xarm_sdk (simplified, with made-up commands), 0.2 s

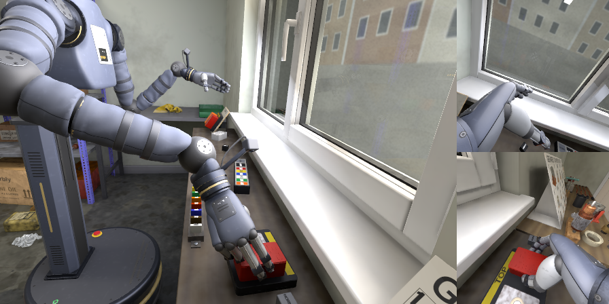R 554 -573 50, 47 5 -88, 9 -100 -1, 47, tips 15 15 124, 24 78 125, 6 78 125, -10 42 56, -22 42 51. L 526 211 293, 45 -74 -50, -88 -46 -11, 96, tips 15 12 123, 21 -106 124, 4 -106 125, -13 -107 122, -28 -104 102. Camera 442 -927 376, 12 94 -32, 99 -11 5
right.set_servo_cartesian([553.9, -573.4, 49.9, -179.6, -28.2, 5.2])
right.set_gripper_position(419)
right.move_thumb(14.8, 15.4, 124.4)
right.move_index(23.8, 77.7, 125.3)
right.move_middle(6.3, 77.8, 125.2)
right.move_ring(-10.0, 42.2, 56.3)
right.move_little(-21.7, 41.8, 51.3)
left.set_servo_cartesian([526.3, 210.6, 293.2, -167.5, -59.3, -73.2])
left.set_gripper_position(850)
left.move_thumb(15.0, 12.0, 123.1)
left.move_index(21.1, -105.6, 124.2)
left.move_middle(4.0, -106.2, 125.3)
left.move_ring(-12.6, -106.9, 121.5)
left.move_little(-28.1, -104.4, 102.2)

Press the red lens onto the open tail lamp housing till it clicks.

right.set_servo_cartesian([552.8, -573.1, 40.0, -179.7, -28.1, 5.2])
right.set_gripper_position(289)
right.move_thumb(18.4, 57.8, 110.3)
right.move_index(21.8, 55.3, 120.3)
right.move_middle(5.5, 55.4, 118.2)
right.move_ring(-10.5, 41.7, 56.8)
right.move_little(-21.2, 41.3, 51.6)
left.set_servo_cartesian([526.3, 210.7, 293.2, -167.5, -59.3, -73.2])
